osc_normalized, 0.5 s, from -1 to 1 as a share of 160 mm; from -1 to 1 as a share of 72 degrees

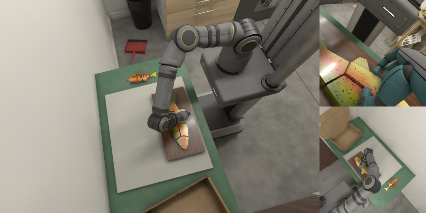R 364 174 40, -3 -19 -98, -100 -5 4, 18, tips 14 18 91, 14 59 93, 5 38 53. Base. Camera 475 432 838, -3 -39 -92, -97 24 -7

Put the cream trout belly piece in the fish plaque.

[-0.001, -0.003, 0.006, 0.000, 0.000, 0.000, 0.49, 0.003, -0.047, 0.012, -0.008, 0.059, 0.020, 0.000, 0.000, 0.000, 0.000, 0.000, 0.000]
